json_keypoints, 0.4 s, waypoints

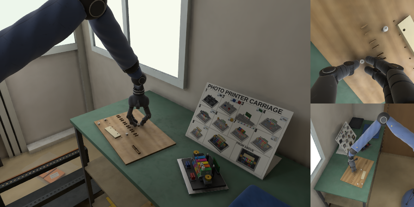R 336 -974 32, 3 3 -100, 50 87 4, 13, tips 0 -19 176, 15 17 178, -15 17 178. Base. Camera -692 -567 736, 79 -39 -47, -45 -89 -1
{"arm": {"points": [332.2, -978.3, 152.0, 327.4, -988.6, 31.4, 343.8, -960.0, 32.8], "thumb": [0.0, -18.6, 176.4], "index": [15.2, 17.1, 178.0], "middle": [-15.2, 16.9, 178.1]}, "base": [0.0, 0.0, 0.000]}

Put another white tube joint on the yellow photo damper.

{"arm": {"points": [332.7, -978.0, 150.2, 330.9, -983.1, 29.9, 341.3, -965.0, 30.8], "thumb": [0.0, -12.0, 176.4], "index": [15.2, 10.2, 178.2], "middle": [-15.2, 9.9, 178.3]}}
